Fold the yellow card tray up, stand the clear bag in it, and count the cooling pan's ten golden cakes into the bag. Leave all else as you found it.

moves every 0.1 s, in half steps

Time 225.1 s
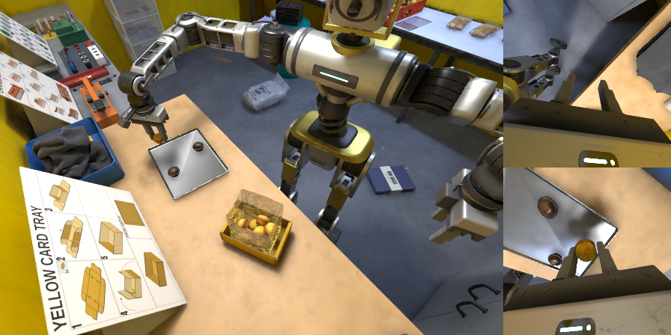C552 R412649399500600500403500523036e443586464 L589622302500600500454500411044e657584319

R568476437500506500500
R573474435500508500500
R573474433500508500500e485484453
R573474431500508500500
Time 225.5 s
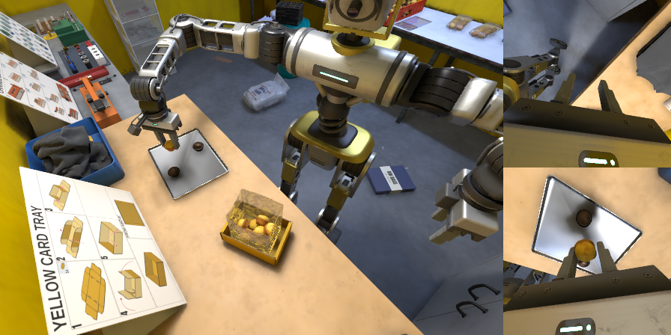C552 R428644385500600500404500528036e440584455 L589622302500600500454500411044e657584319

R573474433500506498500
R575474433500506498500
R573474433500508500500
R573474433500508500500
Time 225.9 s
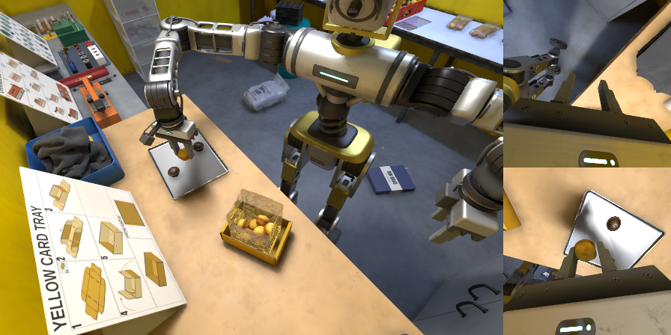C552 R444638369500600500406500533036e437580441 L589622302500600500454500411044e657584319

R573474433500508500500e499478424
R573474433498506500500e505476420
R573474433498506498500e512478419
R573474433500508498500
